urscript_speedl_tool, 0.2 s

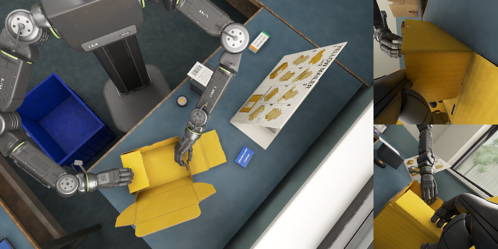R -226 958 67, 45 89 8, 87 -46 21, 34, tips 12 16 105, 18 63 105, 3 63 105, -11 63 102, -24 65 92. L 3 1010 126, 22 69 -69, 93 5 36, 16, tips 12 -25 104, 18 -53 106, 4 -54 105, -11 -54 102, -23 -56 91. Base. Camera 1045, 1 96 26, 100 -1 0

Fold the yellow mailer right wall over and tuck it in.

speedl(in_tool([0.000, 0.000, 0.000, 0.00, 0.00, 0.00]), a=5) # right
rq_move(194) # right
set_thumb([0.000, 0.000, 0.000]) # right
set_index([0.000, 0.000, 0.000]) # right
set_middle([0.000, 0.000, 0.000]) # right
set_ring([0.000, 0.000, 0.000]) # right
set_little([0.000, 0.000, 0.000]) # right
speedl(in_tool([-0.041, -0.003, -0.005, 0.04, -0.53, 0.01]), a=5) # left
rq_move(203) # left
set_thumb([0.000, 0.000, 0.000]) # left
set_index([0.000, 0.000, 0.000]) # left
set_middle([0.000, 0.000, 0.000]) # left
set_ring([0.000, 0.000, 0.000]) # left
set_little([0.000, 0.000, 0.000]) # left
set_base([0.000, 0.000, 0.00])
